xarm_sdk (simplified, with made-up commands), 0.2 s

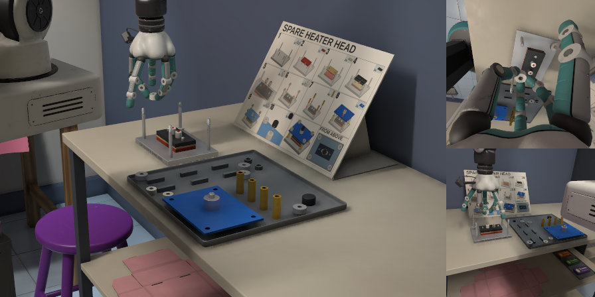R 521 235 141, 0 -1 -100, 61 -79 1, 16, tips 0 -15 146, 92 -30 144, 10 13 146, -10 13 147, -90 -29 145. Base. Camera -484 -1125 645, 63 69 -36, 74 -67 1
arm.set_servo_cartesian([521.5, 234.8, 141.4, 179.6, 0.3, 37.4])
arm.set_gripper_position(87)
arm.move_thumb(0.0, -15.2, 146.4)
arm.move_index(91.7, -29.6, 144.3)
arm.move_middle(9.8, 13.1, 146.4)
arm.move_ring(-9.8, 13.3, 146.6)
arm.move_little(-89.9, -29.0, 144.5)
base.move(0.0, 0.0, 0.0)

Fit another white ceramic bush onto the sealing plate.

arm.set_servo_cartesian([522.1, 272.2, 138.2, 179.7, -0.1, 34.9])
arm.set_gripper_position(8)
arm.move_thumb(0.0, -7.1, 142.1)
arm.move_index(90.1, -29.7, 145.1)
arm.move_middle(4.7, 6.9, 142.4)
arm.move_ring(-4.7, 6.4, 142.5)
arm.move_little(-89.5, -28.9, 144.7)
base.move(0.0, 0.1, 0.0)
